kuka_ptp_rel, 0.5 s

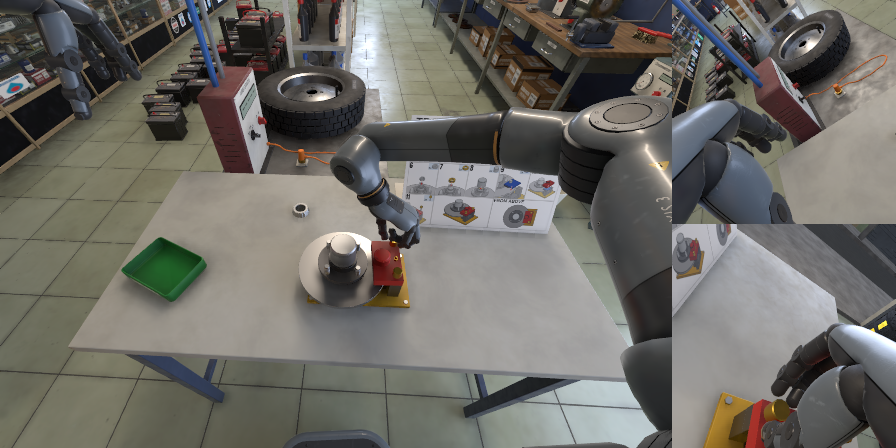R joints 89 41 -99 77 -89 101 -19, 525 -151 975, -1 2 -100, -35 -94 -1, 23, tips 17 27 123, 25 67 124, 6 66 125, -13 41 66. L joints 50 81 -10 120 81 -98 45, 529 297 1316, 0 0 -100, -100 0 0, 96, tips 17 13 122, 29 -106 123, 6 -107 125, -18 -107 121. Torso joints 727. Head -2 49. Camera 129 -2 1479, 66 -3 -75, -4 -100 0

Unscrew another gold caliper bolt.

R: PTP_REL {A1 -9.20, A2 0.70, A3 6.88, A4 -16.12, A5 22.78, A6 1.44, A7 40.75}
R: GRIP(23.1)
L: PTP_REL {A1 -0.13, A2 0.05, A3 0.10, A4 -0.02, A5 0.03, A6 0.06, A7 -0.06}
